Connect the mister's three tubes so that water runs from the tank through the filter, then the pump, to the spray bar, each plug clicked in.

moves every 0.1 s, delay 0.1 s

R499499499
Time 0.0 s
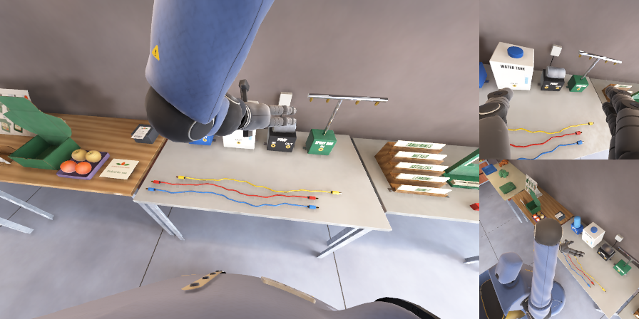C549 R524582366542554573590471468152t500408677i515590678m485590678e535439306 E507549

R499497499
R499491499e501493502
R499483498e499485502
R499476498e501478501
R499472499e505476499
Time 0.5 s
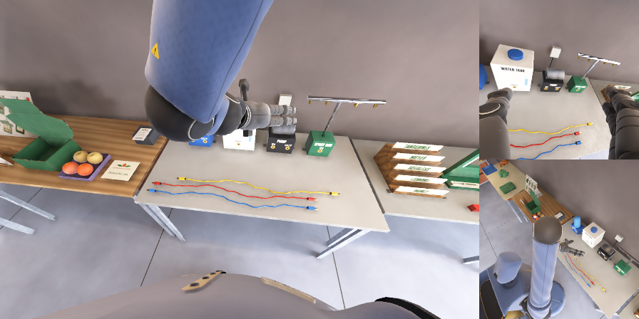C549 R524582366542554573591472468152t500408677i515590678m485590678e535439306 E507549

R499473499e505476499
R499475499e503478501
R499477499e501479502
R499477499e500479502
R499478499e500480502
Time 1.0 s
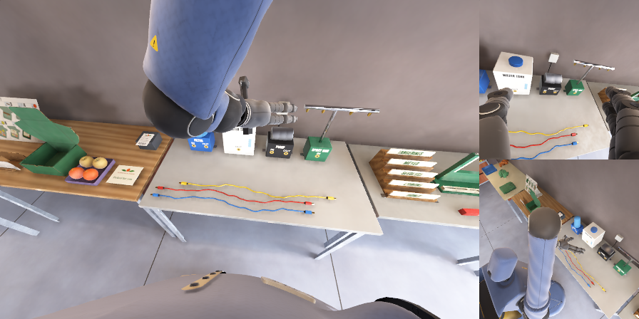C549 R524580366542554573591472468152t500408677i515590678m485590678e536439305 E507549

R499478499e500480502
R499481498e498482504
R499486498e495486506
hold
hold
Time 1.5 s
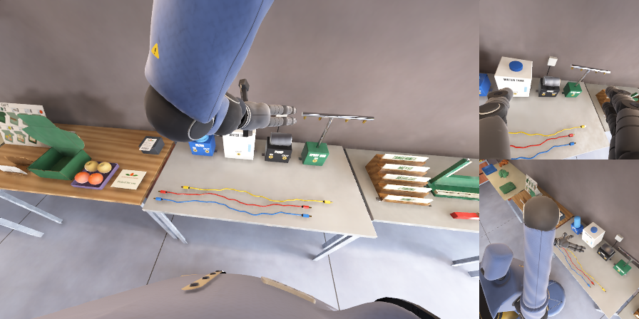C549 R524582366542554573591472468152t500408677i515590678m485590678e535439306 E507549

R499499499
hold
hold
hold
Re508506511
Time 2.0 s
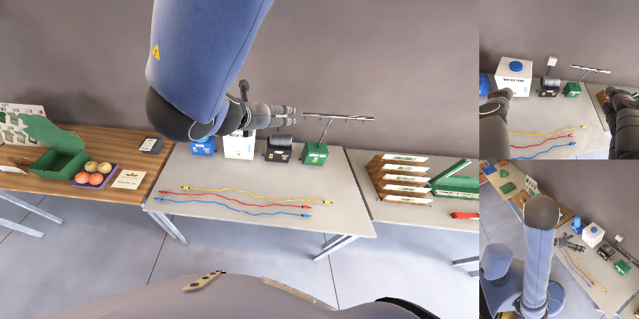C549 R524582366542554573591472468152t500408677i515590678m485590678e535439306 E507549

Re514510519
hold
hold
hold
hold
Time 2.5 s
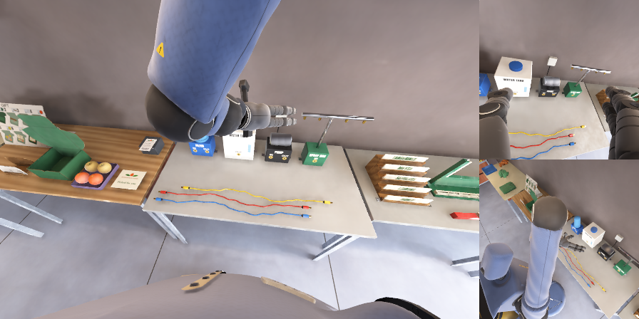C549 R524582366542554573591472468152t500408677i515590678m485590678e538441310 E507549

B500502500
B500508501
B501515501
B502523502
B502531502
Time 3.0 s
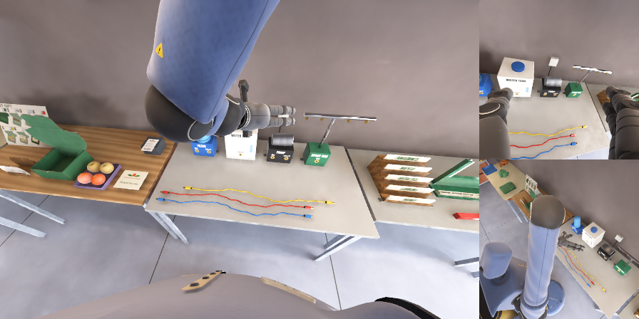C549 R524582366542554573591472468152t500408677i515590678m485590678e538441311 E507549

B502538503
B502545504
B503551504
B503556504
B503560505
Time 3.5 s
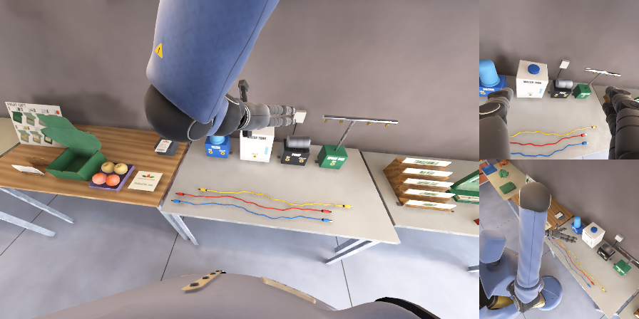C549 R524582366542554573591472468152t500408677i515590678m485590678e541441310 E507549

B504564505
B504567505
B504569505
B504570506
B504571506
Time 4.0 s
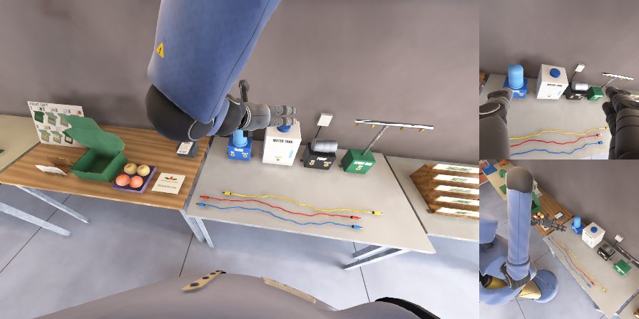C549 R524582366542554573591471468152t500408677i515590678m485590678e542441310 E507549

B503570505
B503567505
B503564505
B504561505
B503556505
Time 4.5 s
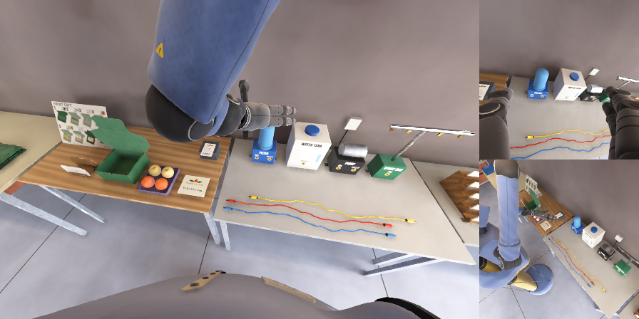C549 R524582366542554573590471468152t500408677i515590678m485590678e542441310 E507549

B503551504
B503545503
B502538503
B501531503
B501524502
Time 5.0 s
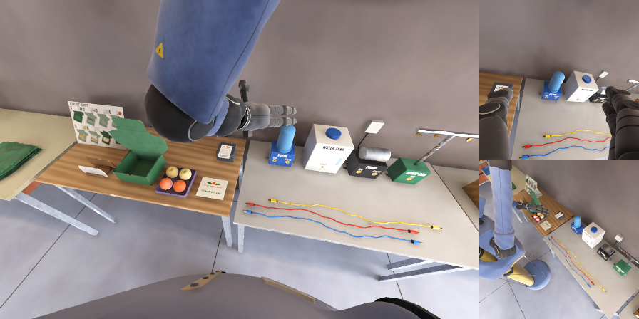C549 R525582366543554573590471468152t500408677i515590678m485590678e540441310 E507549

B501516501
B501508500
hold
hold
hold
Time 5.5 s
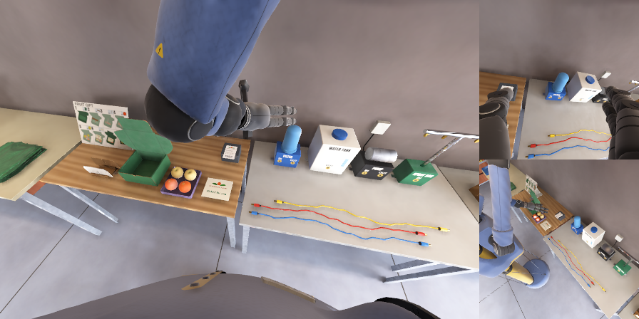C549 R525582366543554573590471468152t500408677i515590678m485590678e539441310 E507549

hold
hold
hold
hold
hold
E496500
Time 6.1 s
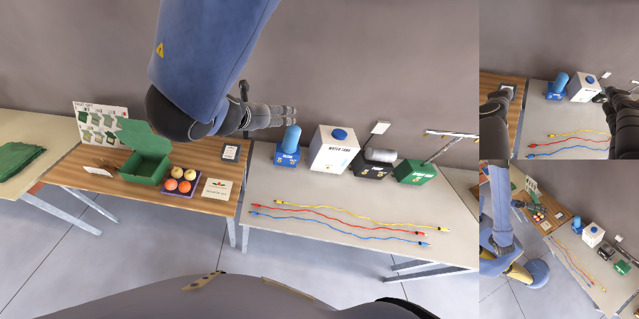C549 R524582366542554573590471468152t500408677i515590678m485590678e538441310 E507549

E476500
E445500
E414499
E397499
E402499
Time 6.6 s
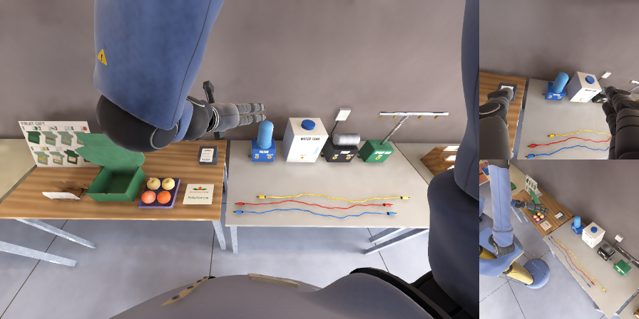C549 R493582367524554581595472490152t500408677i515590678m485590678e519441316 E494549

E428500
hold
hold
hold
hold
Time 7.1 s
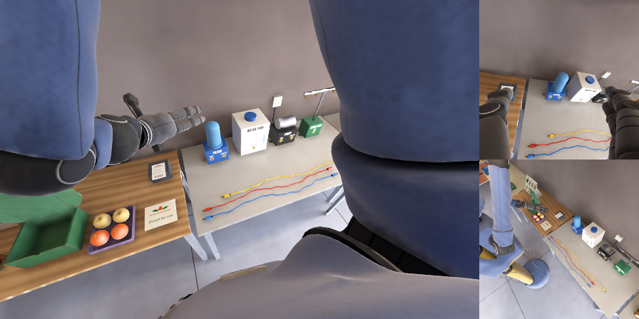C549 R453582357499554584594472520152t500408677i515590678m485590678e493441316 E476549

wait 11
R499499498500500501500t500501500i500499500m500499500
R497500495497502504500t500509500i500491500m500491500e505494493
R494501491494505508500t500512500i500488500m500488500e511488488
R490501486490509513500t500511499i500489499m500489499e520489500
R487504481486511517500t500508499i500490499m500490499e529495520
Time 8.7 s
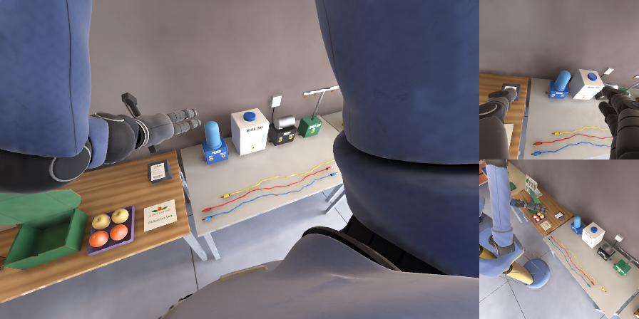C549 R451583355498557582596478518142t500417677i515581679m485581679e494439313 E476549

R486506479483513518500t500506500i500489500m500489500e533500532
R484508478481515519500t500506500i500488500m500488500e534508544
R483509476480517519500t500506500i500488500m500488500e532515551
R482510473479518518500t500507500i500488500m500488500
R482511472478519517500t500508500i500488500m500488500
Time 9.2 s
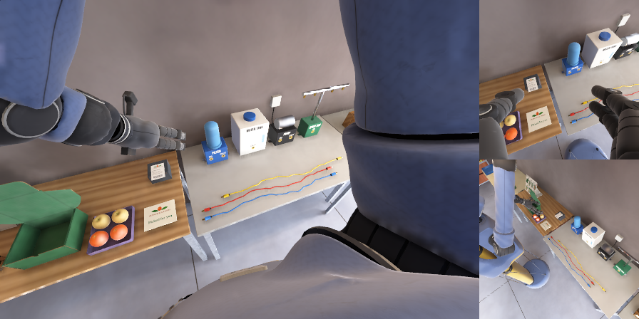C549 R443587344494578563599513493113t500428677i515564678m485564678e509440328 E476549

R482513472477520516500t500509500i500488500m500488500
R482514473477521514500t500509500i500488497m500488497
R483515475477522513500t500509500i500488491m500488491e520531545
R482514478477522512500t500510500i500487485m500487485e521534545
R484515480476522510500t500510500i500488486m500488486e522539547
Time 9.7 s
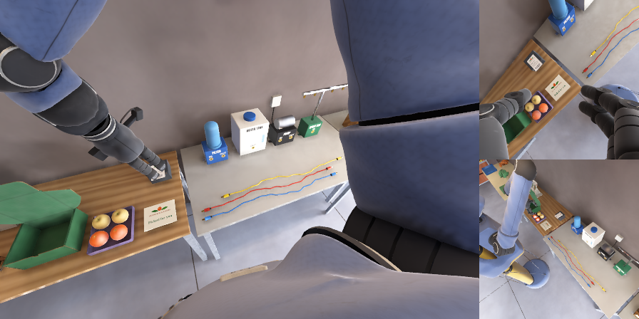C549 R433595330488594532581528449080t500441677i515544674m485544674e519452350 E476549

R485515483476523509500t500511494i500489491m500489491
R485515485477524508500t500512489i500492497m500492497
R486515489477525507500t500512484i500496499m500496499
R488515492477525505500t500512488i500497500m500497500
R490514496476525504500t500509493e529552538
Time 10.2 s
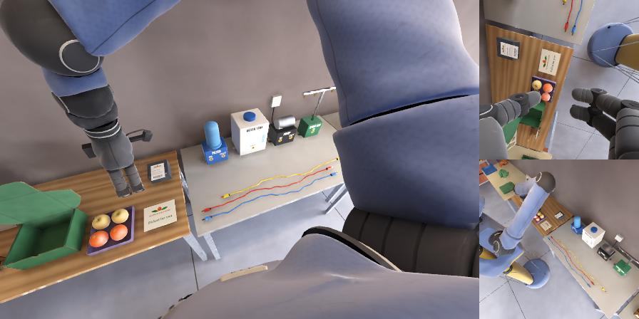C549 R425603321479598499547509412045t500461666i515528660m485528660e529473372 E476549

R491513499477525504500t500507498
R492513503477525503500t500495504i500498499m500498499
R494514506477525501500t500499502i500495498m500495498
R497516511477525500500t500503499i500501500m500501500
R499517514477525499500t500506497i500502501m500502501e540555521
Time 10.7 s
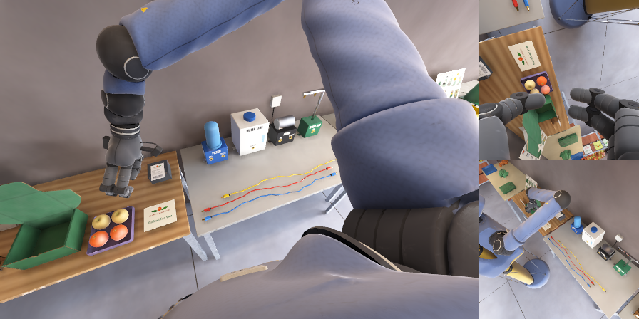C549 R420610321467590471503471404036t500466662i515525659m485525659e544500389 E476549

R502518517478525498500
R504519518478525497500
R508522521478526496500
R511524524478526495500e547550506
R515525525478525495500
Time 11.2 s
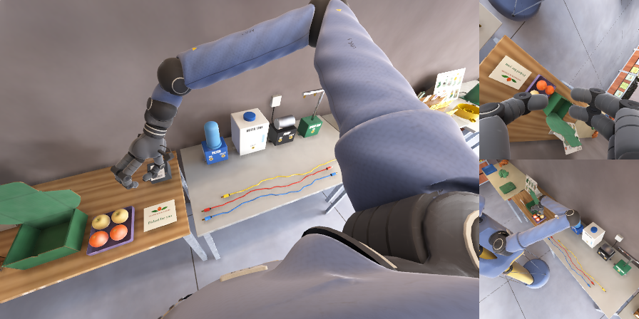C549 R422620331454577456461437433032t500472659i515527660m485527660e565528397 E476549

R518527526479524494500
R522529527479525493500
R525531528479525493500
R529534527479525492500e551537487
R533536527479524491500e550534484
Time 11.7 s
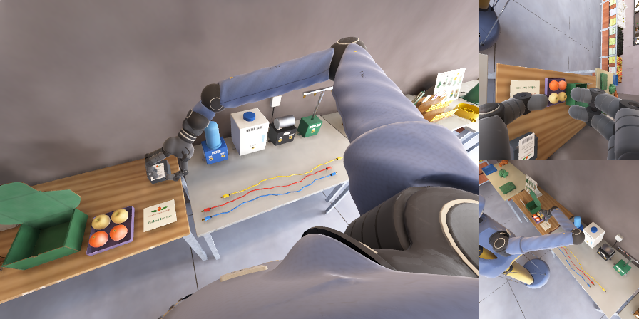C549 R432635345440564452433427486032t500472659i515527660m485527660e590552395 E476549

R537538526479524491500e551532481
R541541525479524490500e552530478
R545543523480524490500e550526476
R547543522481523490500e547521475
R548545519483521491500e544519474
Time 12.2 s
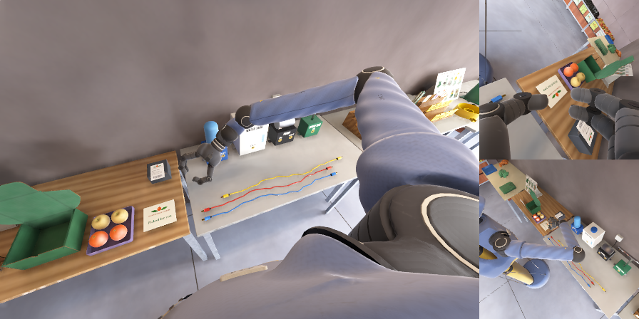C549 R452656360430558457428446544032t500472659i515527660m485527660e616568385 E476549

R548546517486518492500e539517475
R548546514490514494500e535514476
R548546512494511495500e533512476
R548547510496510496500e528510478
R547547510497509496500
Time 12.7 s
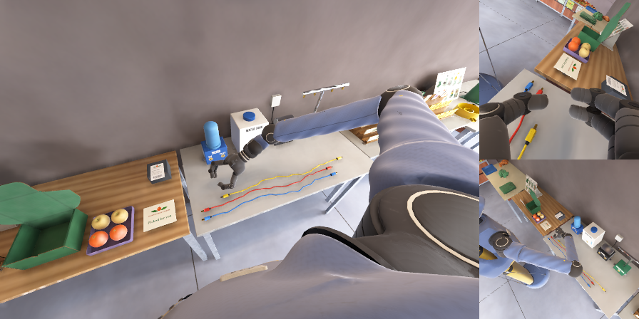C549 R478681369426558466441469575032t500472659i515527660m485527660e635576372 E476549

R539542507498507496500
R528536504499505497500
R515529501
R505522499
R500513499
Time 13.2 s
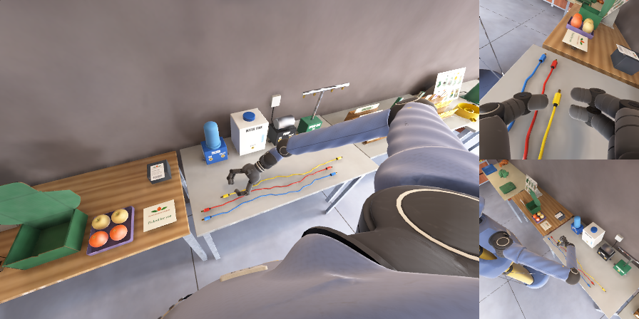C549 R496703373425560472448475582032t500472659i515527660m485527660e642582365 E476549

hold
hold
hold
hold
hold
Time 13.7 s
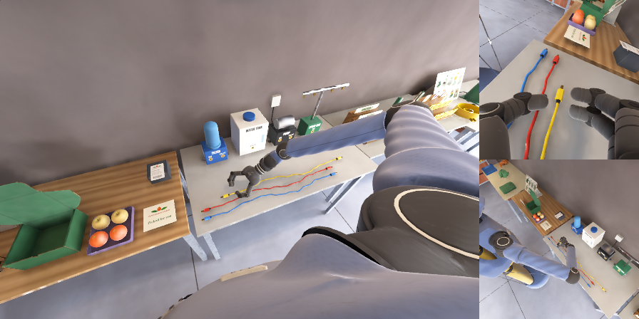C549 R496706373425560472448475582032t500472659i515527660m485527660e641584365 E476549

R499498498
R498498498
R498498498
hold
hold
R497503499499500500500t500502500i500497500m500497500e495500504
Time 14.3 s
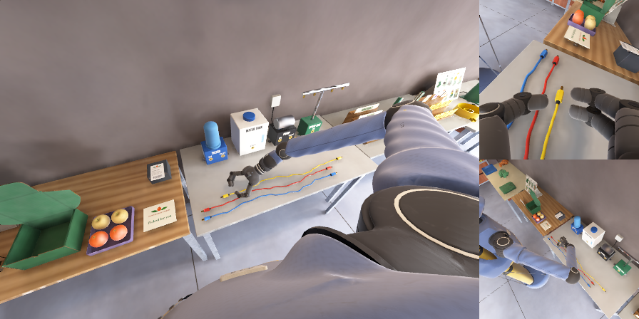C549 R496706373426560472448475582032t500472659i515527660m485527660e641584365 E476549

R494507499498501499500t500504500i500495500m500495500
R490511499496501498500t500504500
R488512499495500498500t500503499i500497499m500497499
R487511498494500498500t500501500i500499500m500499500
R486511497494501497500t500501499i500497499m500497499
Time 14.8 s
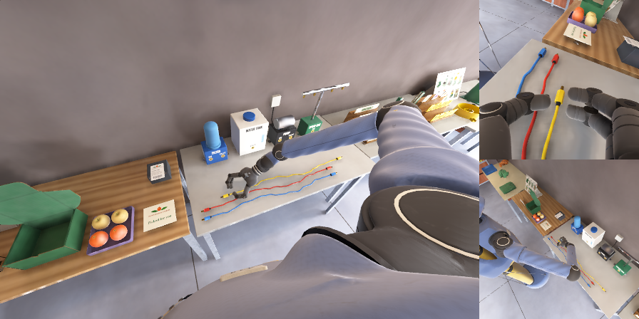C549 R492710373427560469448480583024t500476658i515522660m485522660e636586369 E476549

R487511496t500504498i500495498m500495498
R488511496499500499500t500500501i500501500m500501500
R492510497t500499501
R494508497i500503501
R497506498
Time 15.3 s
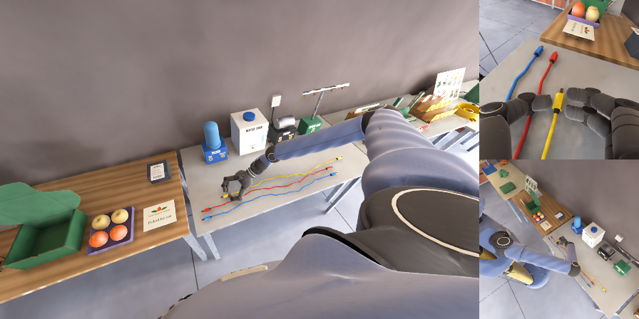C549 R486717371428560465448487585021t500477658i515521659m485521659e629592372 E476549

R499505500500501500500
R499502504500503500500
R498500507500505500500
R497499509500508500500e506501496
R497499510501511500500e508502494
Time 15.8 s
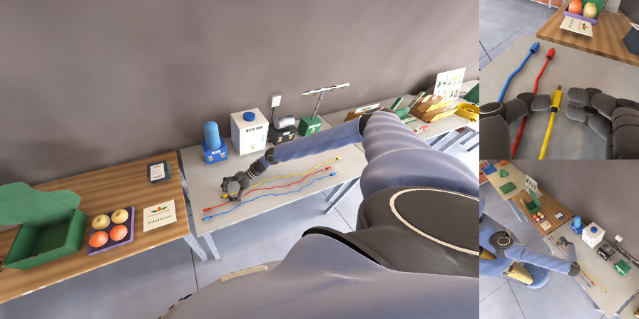C549 R485719373427560468452487587023t500477658i515522660m485522660e628594371 E476549

R497498511501512500500
R497498511500512500500
R496499510500510501500
R497499508501507501500
R499499502505504501500
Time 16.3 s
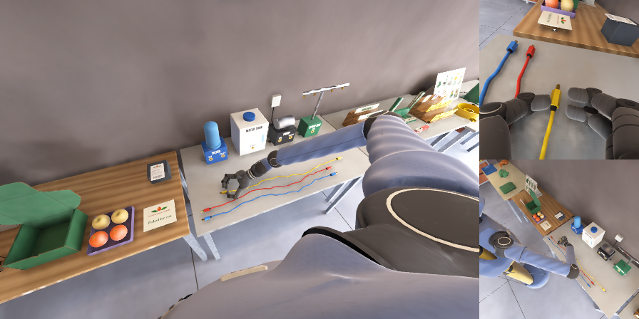C549 R484719380422560483469487594023t500477659i515522660m485522660e632596368 E476549

R500501496508502501500
R501502494509501501500
R501501497507500500500
R500500498504500500500
hold
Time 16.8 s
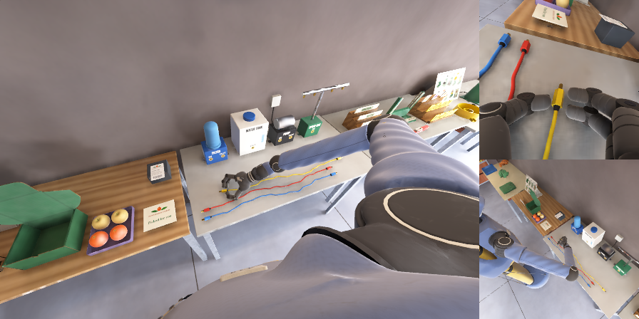C549 R484720380421560492473476593023t500477659i515522660m485522660e634597366 E476549

hold
hold
R500500498
R500501498
hold
R499500499
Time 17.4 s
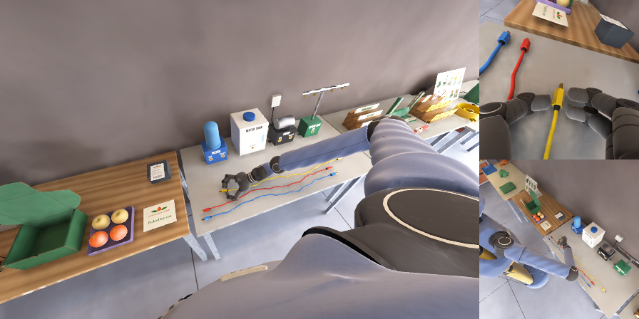C549 R484720380421560493473475593022t500477658i515522660m485522660e634598366 E476549

hold
hold
Rt500506500i500495500m500495500
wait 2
Rt500503500i500495500m500495500
Rt500502500
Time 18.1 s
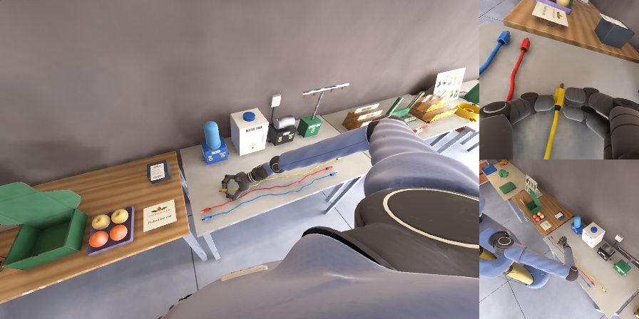C549 R483720380421560493473475593013t500482658i515517660m485518660e634598366 E476549

Rt500503500i500495500m500495500
Rt500499500i500495500m500499500
Ri500495500
Ri500495500
Rt500503499i500499499m500497499
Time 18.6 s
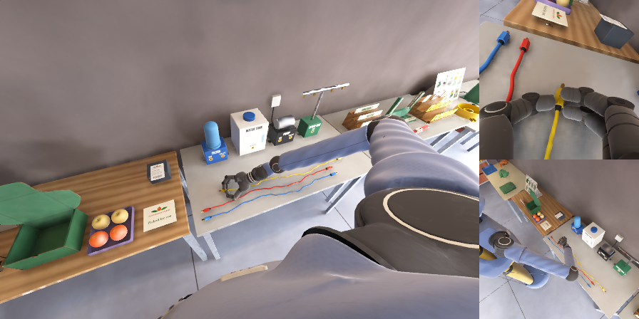C549 R483720380421560493473475593008t500483659i515510660m485517660e634598366 E476549

Rt500510495i500495496m500492496
Rt500515492i500491494m500487494
R500496498t500515490i500490494m500485492
R500488499t500515491i500493497m500483492
R500479503500502500500t500513493e508488499
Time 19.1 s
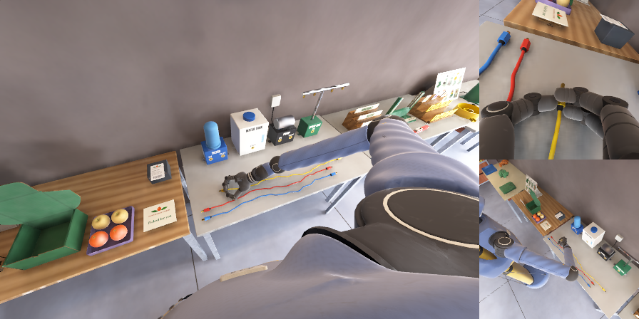C549 R484720380421560493473475593000t500487657i515501655m485518661e635597366 E476549

R501472507500507500500t500509495i500500501m500484492e512485497
R501470511500513500500t500505497i500503502m500486493
R502473515500517499500m500487494
R502478518500518499500t500505497
R501483520500519500500
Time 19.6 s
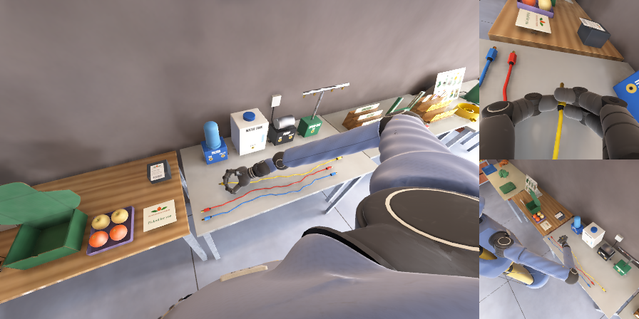C549 R484707385421561506489475596001t500487658i515502656m485518662e641592363 E476549

R501489520500520500500t500507496i500499500m500487493
R501492520500520499500t500509495i500498499m500485492
R501495520500520499500t500511494i500496498m500484491e496505501
R500497519500520499500t500512493i500496498m500483490
R499499519500520499500t500513491i500496497m500481489
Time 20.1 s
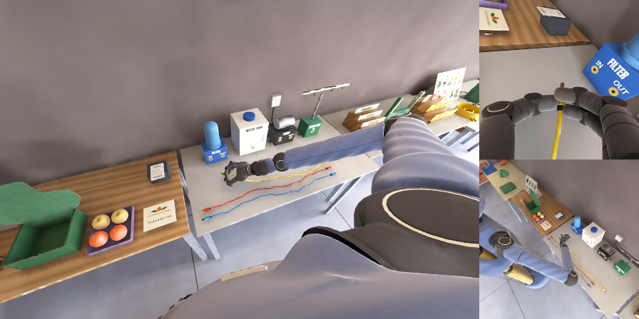C549 R485702396428562530519476595001t500487658i515502656m485518662e642593361 E476549

R499501519500519499500t500514491i500496497m500480488
R498502519501520499500t500515491i500495497m500479488
R498504518501520499500e483515507
R497504519500520499500
R496505520500520499500
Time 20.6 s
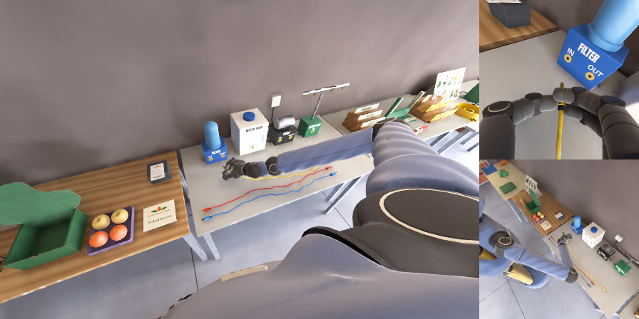C549 R486703408445563555553476581000t500487658i515500656m485518662e636600364 E476549

R495507519500520499500t500515491i500495497m500477487
R494509519500520499500
R494508520501518499500e476529501
R493508520501513499500e482531495
R493507518500508499500e488529491
